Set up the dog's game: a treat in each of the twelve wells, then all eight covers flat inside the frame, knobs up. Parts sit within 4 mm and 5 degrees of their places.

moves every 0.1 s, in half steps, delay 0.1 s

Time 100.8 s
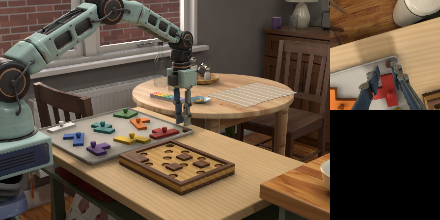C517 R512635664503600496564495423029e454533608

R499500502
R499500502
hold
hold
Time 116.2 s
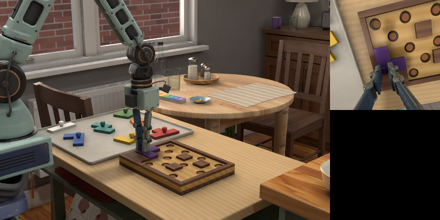C517 R480633596500600500568500426016e434493571

R500500500500500500500
hold
R500492500
R500480500
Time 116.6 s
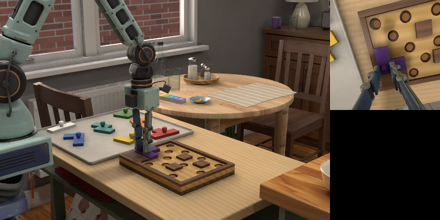C517 R480633596499600500568500426025e434493571

R500468500
R500460500
R500466514500496500500
R497484537500488500500
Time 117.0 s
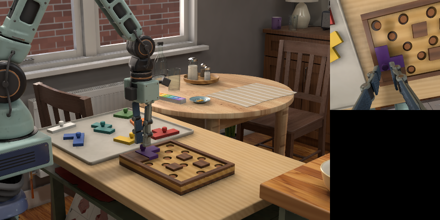C517 R480627596499600500568500426025e429491569

R493498560500482500500
R493500582500474500500
R490500593499470502507
R490500600500470500500
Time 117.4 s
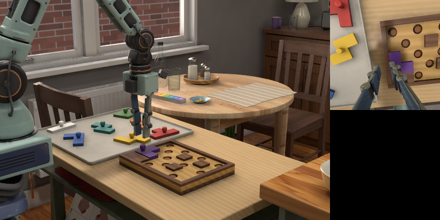C517 R479625608500600500577500436025e430492573

R492502598500470500500
R490500597502470501500
R492500598503470499500
R491500595503470499500
